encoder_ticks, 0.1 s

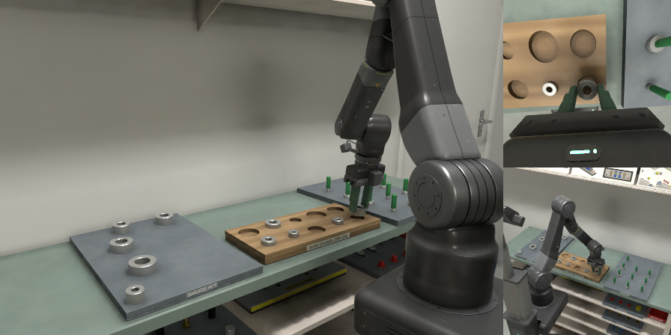R joints 27 35 107 6 31 -26, 406 -233 61, 14 -1 -99, -9 -100 0, 39. Torso joints 501. Base. Camera -213 694 420, 74 -64 -23, -65 -76 0
2350,2449,3264,2116,2395,1750,39,501,0,0,2048

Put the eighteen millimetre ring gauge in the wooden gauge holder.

2350,2449,3265,2115,2394,1751,26,501,0,0,2048
